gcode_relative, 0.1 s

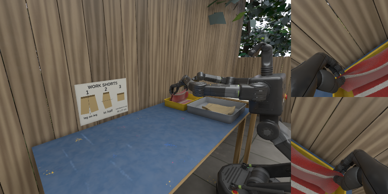R 747 -129 135, 28 0 -96, 96 -2 28, 3, tips 15 35 124, 24 51 126, 4 55 126, -13 47 122, -28 49 109. L 747 106 130, 27 -1 -96, -96 2 -27, 4, tips 17 -40 123, 22 -59 126, 4 -58 127, -13 -50 122, -27 -52 109. Base. Camera -107 1299 491, 71 -66 -26, -69 -73 -3

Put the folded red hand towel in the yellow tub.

T1 G91 G1 X-2.6 Y-0.3 Z-0.9 A0.0 B0.0 C0.0 S0.0
T2 G91 G1 X-2.1 Y0.3 Z-1.2 A0.0 B0.0 C0.0 S0.0
